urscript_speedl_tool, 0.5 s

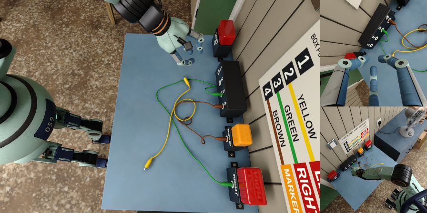R 108 446 374, 67 74 3, -74 67 -7, 24, tips 0 -20 147, 17 10 147, -17 10 147. Base. Camera 628, 0 92 39, 100 0 0

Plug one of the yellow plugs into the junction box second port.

speedl(in_tool([0.034, 0.039, 0.051, -0.13, -0.63, -0.68]), a=5)
rq_move(210)
set_thumb([0.000, 0.000, 0.000])
set_index([0.000, 0.000, 0.000])
set_middle([0.000, 0.000, 0.000])
set_base([0.000, 0.000, 0.000])
